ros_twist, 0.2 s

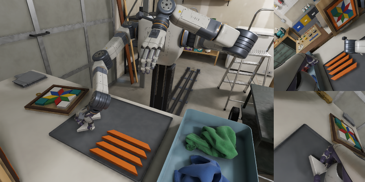R 664 -149 13, 1 0 -100, -1 -100 0, 20, tips 16 22 107, 17 70 108, 6 44 74, -10 40 66, -21 39 59. L 525 113 360, 0 0 -100, -100 0 0, 96, tips 15 12 123, 21 -106 124, 4 -106 125, -13 -107 122, -28 -104 102. Base. Camera 1102 347 608, -77 -37 -52, -45 89 3

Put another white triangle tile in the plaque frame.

right_twist: {linear: {x: 0.000, y: 0.000, z: 0.000}, angular: {x: 0.00, y: 0.00, z: 0.00}}
right_gripper: {position: 0.017}
right_thumb: {thumb_x: -0.001, thumb_y: 0.000, thumb_z: -0.007}
right_index: {index_x: -0.001, index_y: 0.003, index_z: -0.004}
right_middle: {middle_x: 0.000, middle_y: 0.004, middle_z: -0.013}
right_ring: {ring_x: 0.000, ring_y: -0.002, ring_z: -0.009}
right_little: {little_x: 0.001, little_y: 0.000, little_z: -0.011}
left_twist: {linear: {x: 0.000, y: 0.000, z: 0.000}, angular: {x: 0.00, y: 0.00, z: 0.00}}
left_gripper: {position: 0.096}
left_thumb: {thumb_x: 0.000, thumb_y: 0.000, thumb_z: 0.000}
left_index: {index_x: 0.000, index_y: 0.000, index_z: 0.000}
left_middle: {middle_x: 0.000, middle_y: 0.000, middle_z: 0.000}
left_ring: {ring_x: 0.000, ring_y: 0.000, ring_z: 0.000}
left_little: {little_x: 0.000, little_y: 0.000, little_z: 0.000}
cmd_vel: {linear: {x: 0.000, y: 0.000}, angular: {z: 0.00}}
